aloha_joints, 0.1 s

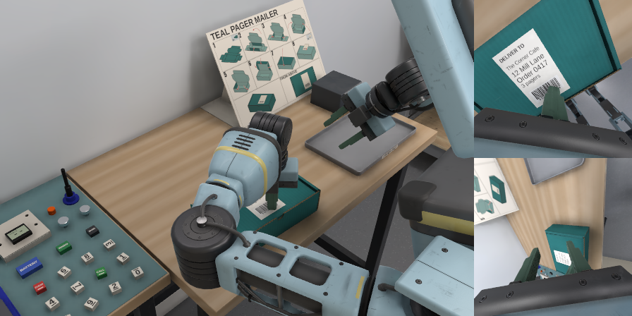R joints 100 42 -65 134 -120 98 -7, 455 -135 201, 58 13 -80, -81 5 -58, 50. L joints 105 21 -86 93 86 -87 21, 490 39 77, 0 -10 -100, -78 -63 6, 0. Torso joints 451. Base. Camera 0 658 824, 55 -56 -62, -71 -70 1
[1.834, 0.362, -1.499, 1.625, 1.507, -1.520, 0.366, 0.00, 1.746, 0.730, -1.134, 2.342, -2.097, 1.712, -0.115, 0.46, 0.451, 0.000, 0.000, 0.000]

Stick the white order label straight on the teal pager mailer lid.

[1.829, 0.361, -1.503, 1.620, 1.502, -1.514, 0.362, 0.00, 1.744, 0.732, -1.134, 2.337, -2.100, 1.707, -0.122, 0.46, 0.450, 0.000, 0.000, 0.000]
